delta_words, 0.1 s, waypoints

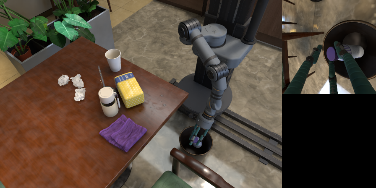R 258 1324 684, -38 84 -40, -34 27 90, 49. Camera 1626, -5 77 64, 100 6 0

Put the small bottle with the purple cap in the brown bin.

R right 3 down 80 away 8 tipaway 0 close 3
